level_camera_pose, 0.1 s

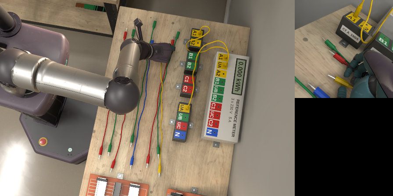R 34 1436 486, -1 98 21, 100 0 3, 9, tips 17 30 107, 17 65 108, 6 43 74, -9 40 66, -21 39 60. Base. Camera 1435, -1 98 20, 100 2 0
R509859372499598521600500503009t500500500i500500500m500500500r500500500l500500500 B500500500

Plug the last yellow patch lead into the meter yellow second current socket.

R509859371499598521600500504010t500499500i500501500r500500499
